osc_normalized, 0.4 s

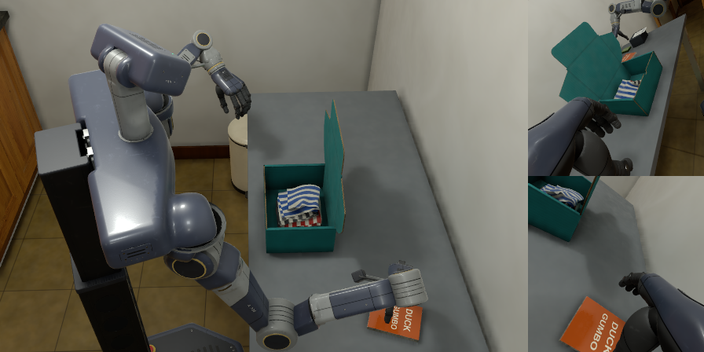R 534 -276 914, 1 2 -100, 61 79 2, 96, tips 15 -21 118, 21 115 119, 4 116 120, -12 116 117, -28 113 96. L 373 467 1001, 8 -19 -98, -40 89 -21, 47, tips 15 -16 125, 21 -77 126, 4 -78 125, -13 -78 122, -28 -80 109. Base. Camera -22 -872 2044, 25 68 -69, 93 -36 0

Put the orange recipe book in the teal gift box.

[0.133, -0.031, -0.063, -0.016, 0.003, 0.002, -1.00, 0.000, 0.012, -0.001, 0.001, 0.006, 0.001, 0.000, 0.000, 0.000, 0.000, 0.000, 0.000, 0.000, 0.000, 0.000, 0.000, 0.000, 0.000, 0.000, 0.000, 0.000, 0.04, 0.000, 0.000, 0.000, 0.000, 0.000, 0.000, 0.000, 0.000, 0.000, 0.000, 0.000, 0.000, 0.000, 0.000, 0.000, 0.000, 0.000, 0.000]
